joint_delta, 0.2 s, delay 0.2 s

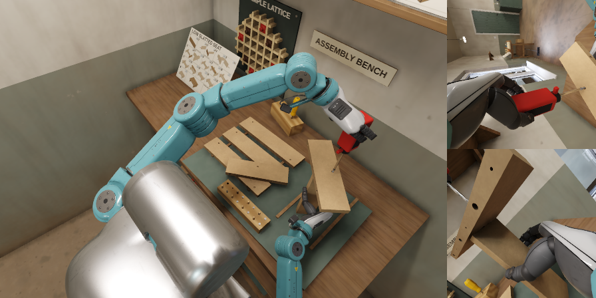R joints 19 11 -34 112 -43 -44 141, 573 -79 184, 77 63 0, 63 -77 0, 59, tips 15 8 124, 23 83 125, 6 83 125. L joints 121 4 -72 54 107 -62 -69, 588 -90 488, 70 -23 -67, 31 95 1, 35, tips 15 -21 124, 23 -72 125, 6 -71 125. Torso joints 312. Base. Camera 22 -173 959, 46 45 -77, 70 -72 0

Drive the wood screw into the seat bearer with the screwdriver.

R501500500499503500500485t501541491i498480497m500480496 L491497497497500498492485t505464487i499520495m500519493 B500500500
